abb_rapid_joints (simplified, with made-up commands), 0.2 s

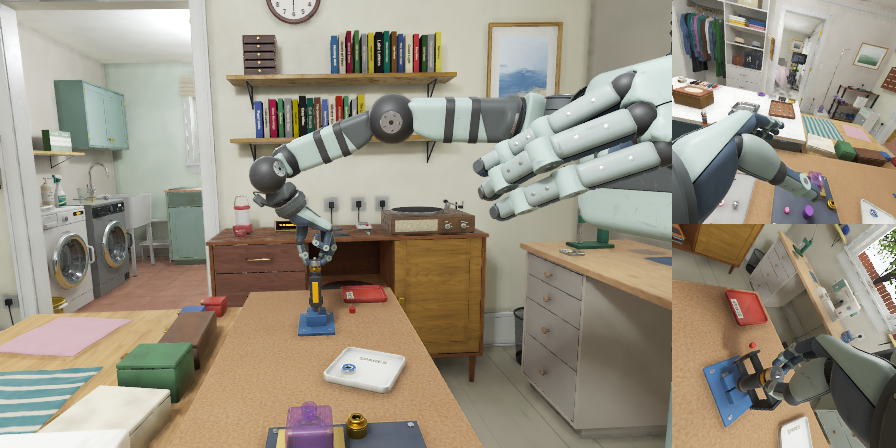R joints 101 18 -17 38 -71 -98 -146, 498 -381 142, 1 2 -100, -97 -26 -2, 18, tips 14 23 104, 21 53 105, 5 54 105, -8 37 46. L joints 130 103 68 143 40 6 -8, 419 220 330, 29 -83 -48, -95 -31 -4, 81, tips 13 10 103, 18 -89 104, 3 -89 105, -11 -90 102. Torso joints 780. Base. Camera 593 449 338, -17 -98 -14, -99 17 -2
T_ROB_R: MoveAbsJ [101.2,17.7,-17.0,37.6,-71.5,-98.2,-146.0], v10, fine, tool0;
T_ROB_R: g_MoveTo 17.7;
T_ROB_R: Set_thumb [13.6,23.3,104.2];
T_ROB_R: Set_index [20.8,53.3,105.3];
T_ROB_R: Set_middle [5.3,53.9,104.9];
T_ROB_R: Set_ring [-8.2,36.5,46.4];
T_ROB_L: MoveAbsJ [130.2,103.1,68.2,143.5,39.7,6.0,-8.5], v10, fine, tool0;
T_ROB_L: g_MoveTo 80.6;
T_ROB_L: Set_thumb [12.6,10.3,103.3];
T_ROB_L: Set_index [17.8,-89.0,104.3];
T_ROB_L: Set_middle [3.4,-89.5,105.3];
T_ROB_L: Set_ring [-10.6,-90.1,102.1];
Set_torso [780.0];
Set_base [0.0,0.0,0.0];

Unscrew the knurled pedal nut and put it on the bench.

T_ROB_R: MoveAbsJ [101.8,16.1,-20.0,38.2,-74.4,-97.0,-146.3], v60, fine, tool0;
T_ROB_R: g_MoveTo 2.6;
T_ROB_R: Set_thumb [12.6,36.3,100.2];
T_ROB_R: Set_index [18.9,46.1,103.3];
T_ROB_R: Set_middle [5.2,50.3,103.8];
T_ROB_R: Set_ring [-8.2,36.6,46.3];
T_ROB_L: MoveAbsJ [130.4,103.3,68.5,143.6,40.0,5.8,-8.2], v10, fine, tool0;
Set_torso [779.2];
